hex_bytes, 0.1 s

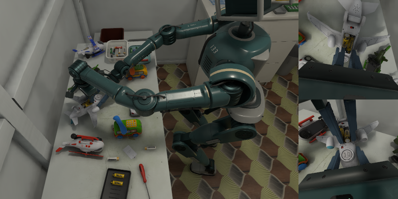R -263 820 634, -62 53 -57, -71 -8 70, 46. L -282 778 619, -2 100 10, -71 -8 70, 20. Base. Camera 1614, 0 79 62, 100 0 0

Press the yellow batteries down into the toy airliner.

800800800800800800AA67E68027CA7F68337F6E41800800800
